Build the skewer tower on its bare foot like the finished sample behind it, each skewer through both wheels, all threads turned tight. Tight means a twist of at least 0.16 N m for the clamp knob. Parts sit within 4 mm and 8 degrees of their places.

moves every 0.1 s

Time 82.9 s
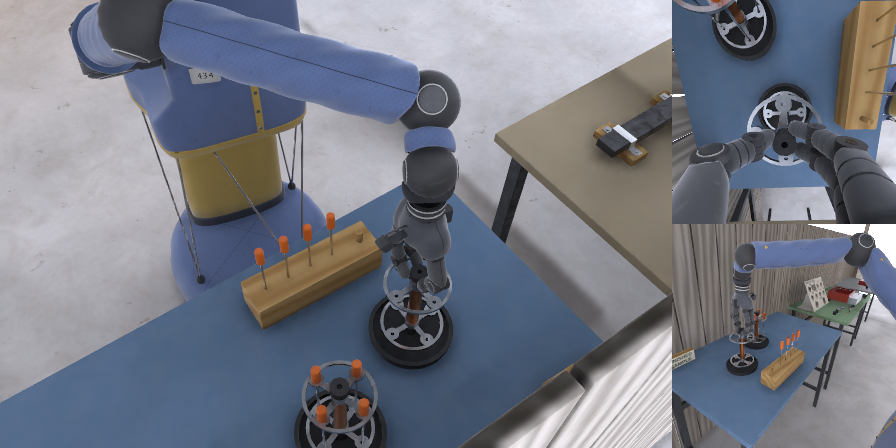C553 R531749409501600500463501593020t500477677i515515678m485523678e427654457

R501499504500551501500
R501499504500551501500e504516489
R501499504500551500500e504515490
R502499504500550500500e504516490
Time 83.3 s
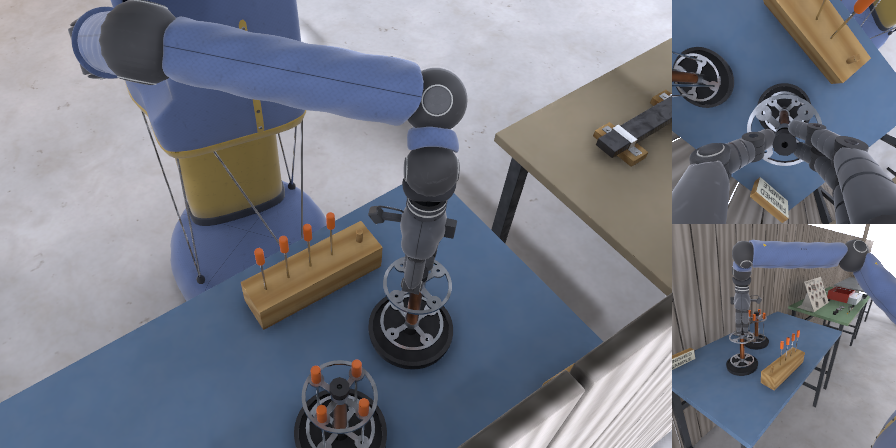C553 R531749410500600499536500593020t500477677i515515678m485523678e427660452

R502499503501549500500e506514492
R502499503501549501500e507508497
R502499503500548501500e507504500
R503499502500548500500e506503501
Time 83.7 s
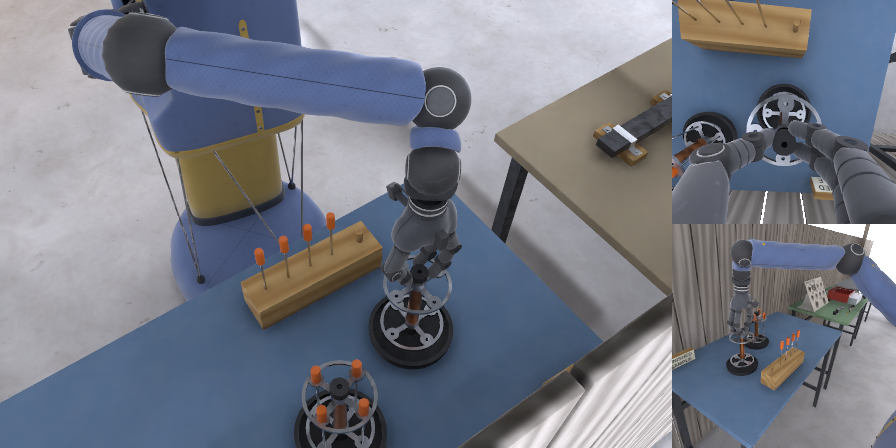C553 R531749410500600500584500554020t500477677i515515678m485523678e428663450

R503499502500548500500
R502499501500548500500
R503499501500549500500
R503499501500549500500
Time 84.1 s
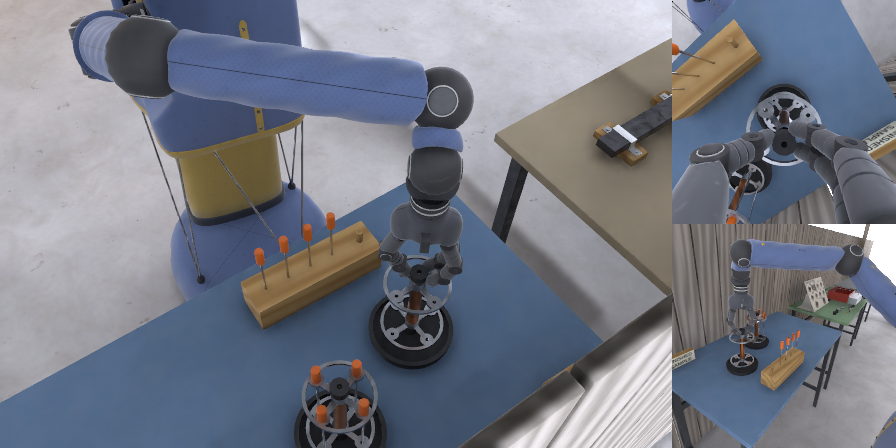C553 R532749411500600500599500486020t500477677i515515677m485523678e429664450

R502499500500548500500
R502499500500548500500
R502499499500548500500
R502499500500539500500t500504498i500498499m500497499
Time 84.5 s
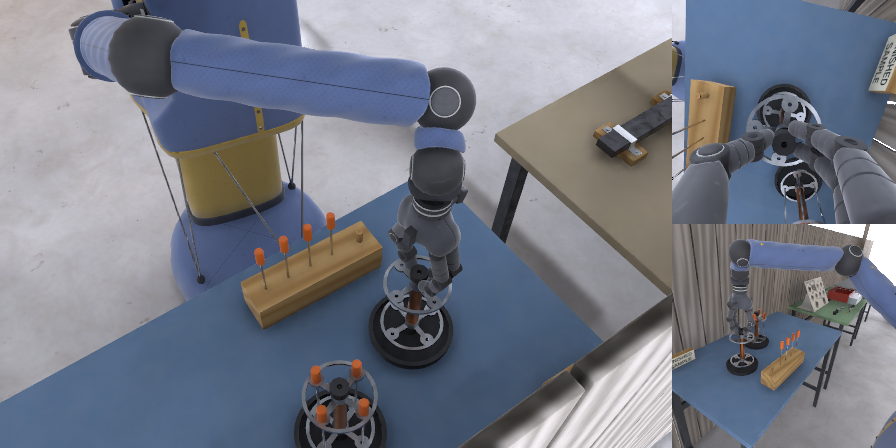C553 R533749410500600500558500419020t500476677i515515677m485523678e429664450

R501499500500521500500t500501500i500499500m500499500
Rt500499500i500502500m500502500
Rt500498500i500503500m500503500
Rt500497500i500505500m500505500
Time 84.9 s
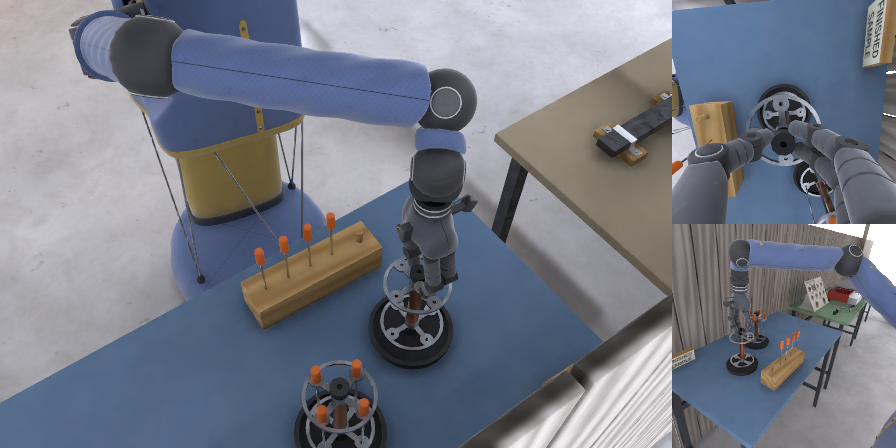C553 R533749410500600500542500409023t500474677i515516678m485524678e430664451

Rt500496499i500509500
Ri500509500m500502500
Rt500499499
Ri500504500
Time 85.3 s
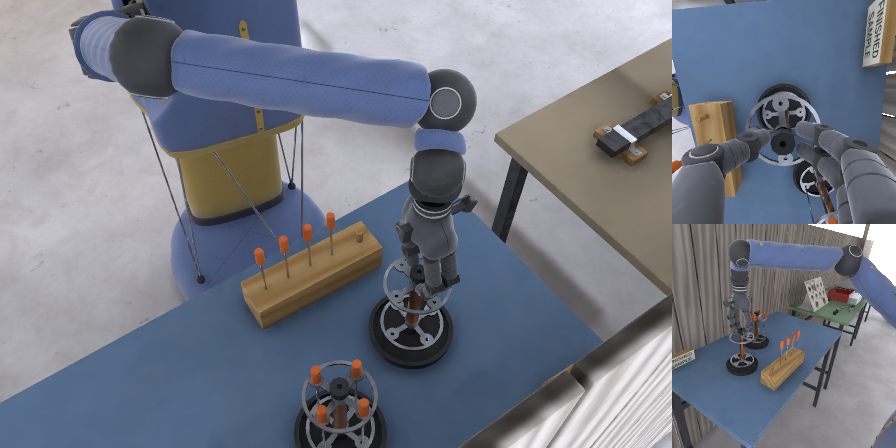C553 R533750410500600500542500409033t500471676i515524678m485527678e430664451

Rt500501500
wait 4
R500499503
hold
hold
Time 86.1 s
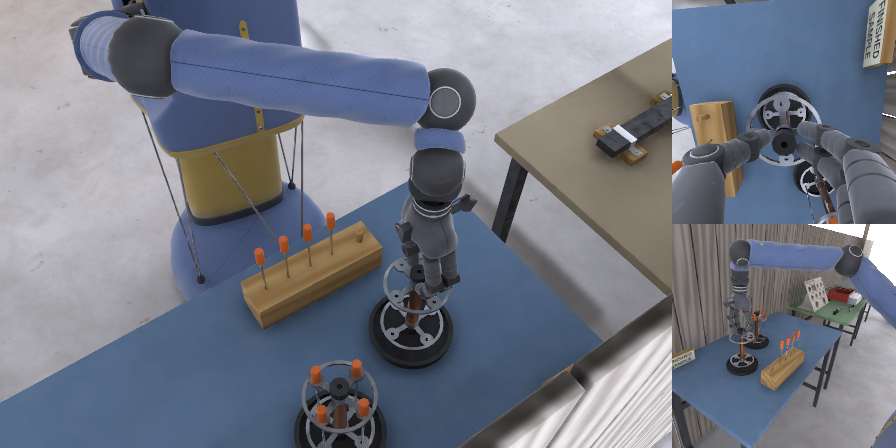C553 R533750410500600500543500410033t500472676i515527678m485527678e429664450

hold
R500499501500479500500e503490509
R499499501500457500500
R499498502500447499500e503484514
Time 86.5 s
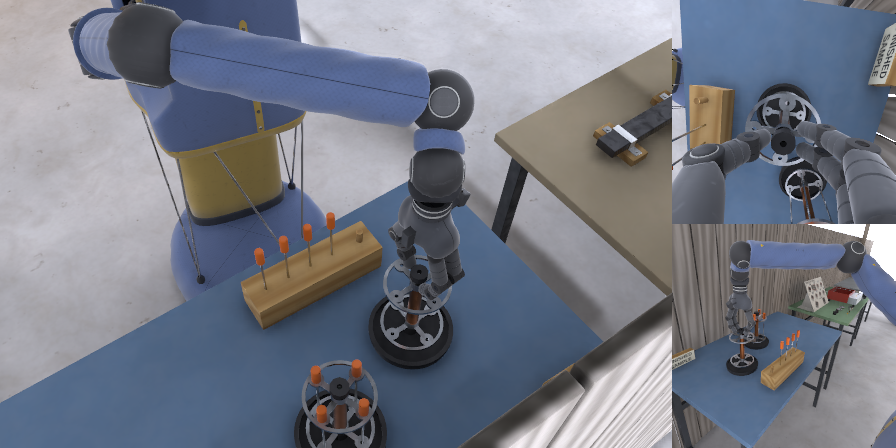C553 R533750410500600501560500420033t500472676i515527678m485527678e429660454

R499499501500446499500
R499499500499446500500
R499498500499446500500e504485516
R499499501500446499500
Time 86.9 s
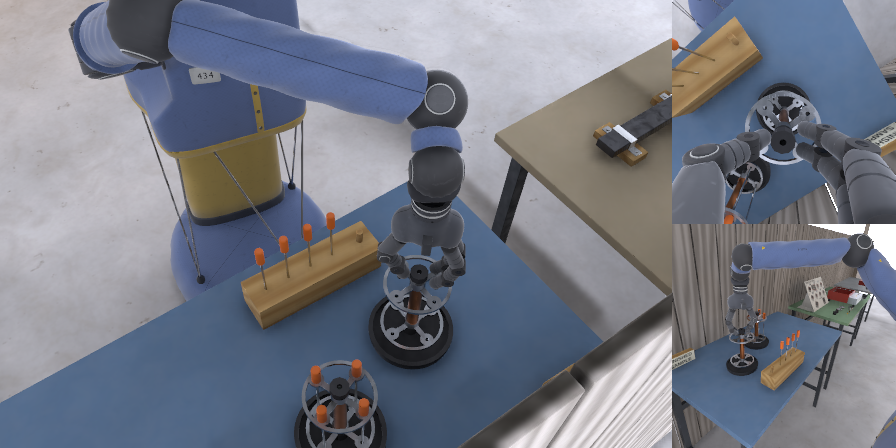C553 R532750410500600500600500498033t500472676i515527678m485527678e430653460

R499498501500446499500e503485517
R500499501499446499500
R501498501499445499500
R501498501499445500500
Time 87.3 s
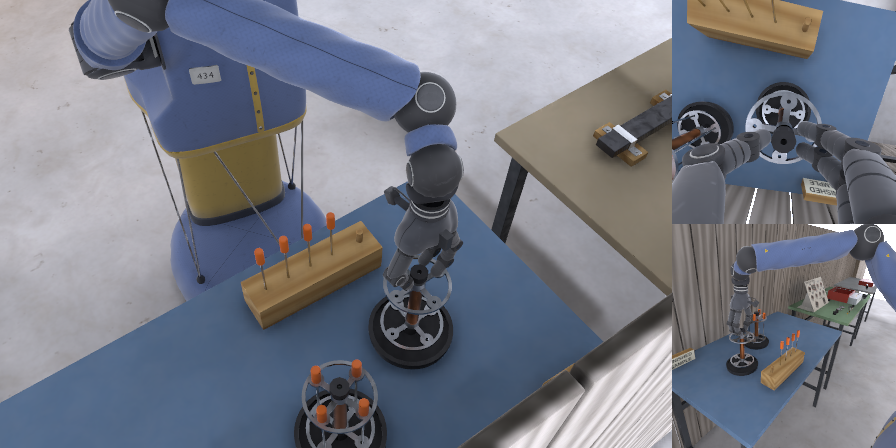C553 R532750409500600500578500563033t500472676i515527678m485527678e430646468

R501499501499446500500e508488519
R501499501499446499500
R501498501500446499500
R501499501500446499500
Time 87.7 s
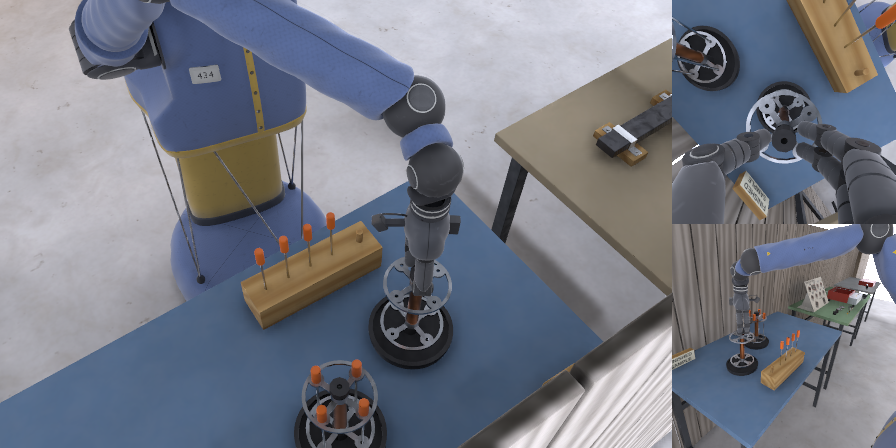C553 R532750409500600500498500600033t500472676i515527678m485527678e433640476

R501499502499446499500
R500499502499447499500
R501498502499449500500e505499507
R501498502500451500500e503502499
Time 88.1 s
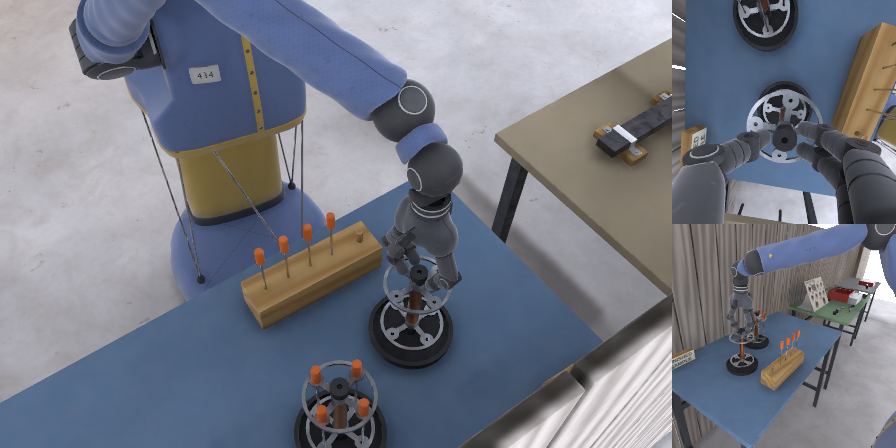C553 R532750409500600500435501576033t500472676i515527678m485527678e435637482

R501499501500451499500e501503496
R500499501500451499500e500503497
R500499502499451500500e501503497
R500498502499451500500e501503497
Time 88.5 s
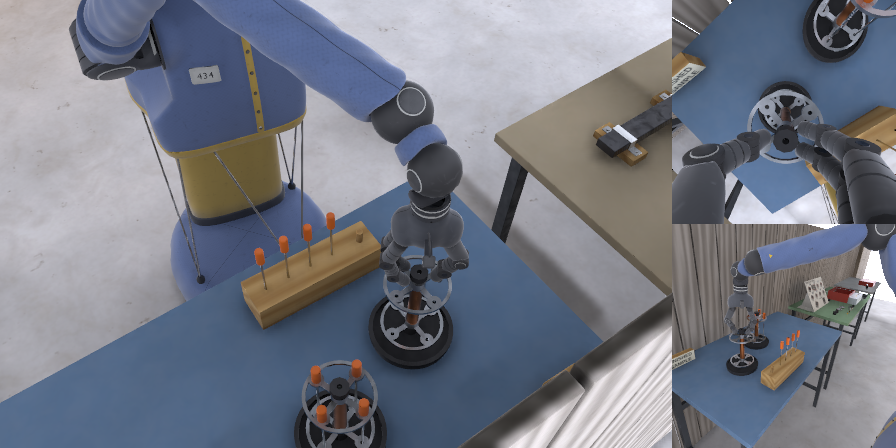C553 R532750409501600500401501513033t500472676i515527678m485527678e435637482

R500499502500450500500e501503497
R500499502500451500500e502504497
R500499502499451500500e502503497
R500499502499452499500e502503497
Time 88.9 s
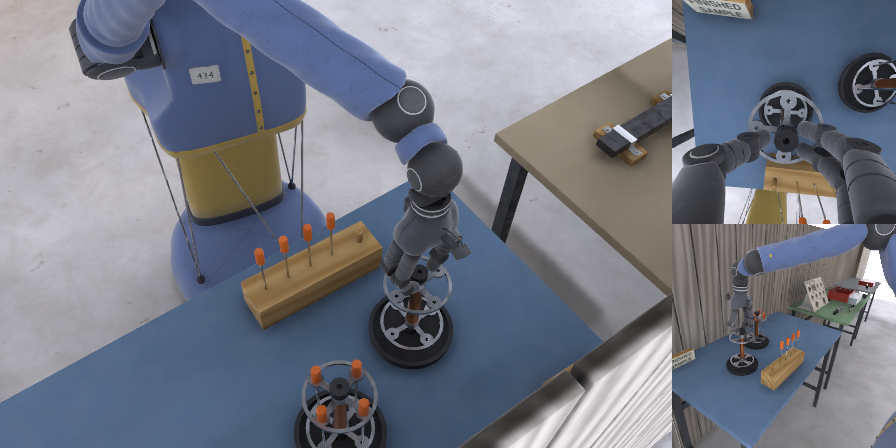C553 R532750410501600500417501444033t500472676i515527678m485527678e434637482

R500499501500453500500e502503497
R500499501500453500500e503504497
R500499501500463500500e502504497
R500499502500482500500
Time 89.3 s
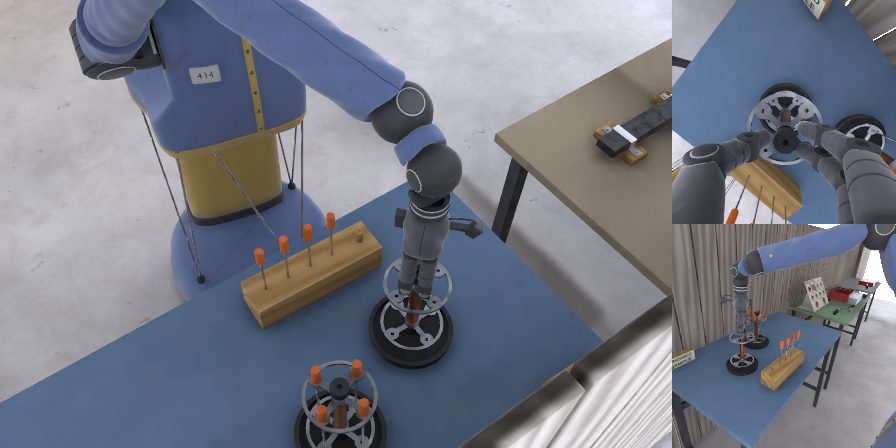C553 R532750410501600501472501404033t500472676i515527678m485527678e434637482

R500498502500495500500
hold
Rt500504500i500496500m500496500
hold
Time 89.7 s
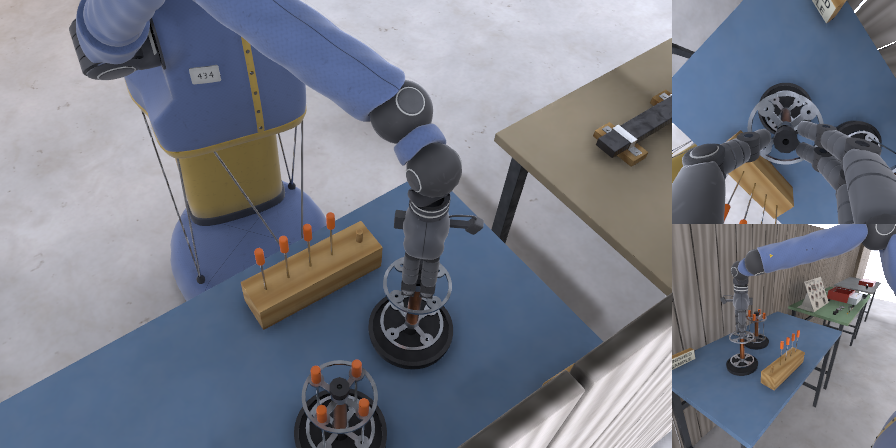C553 R532750410501600501482501402032t500472676i515526678m485527678e434637482

Rm500496500
Rt500504500i500496500m500496500
Ri500496500m500496500
Rt500499500m500501500
Rt500500501i500501500m500499500
Rt500503499i500499499m500497499
Rt500507498i500497499m500495499
Rt500506498
hold
Ri500496499
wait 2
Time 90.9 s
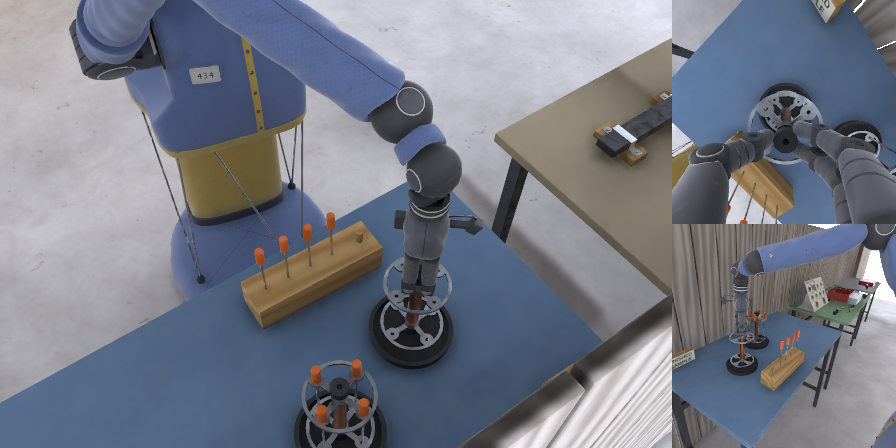C553 R532750410501600501481501402022t500477676i515521677m485523678e434637482

R501499501500523500500
R501499501500546500500
R501499501500555501500
R500499501500555501500t500506498m500494498
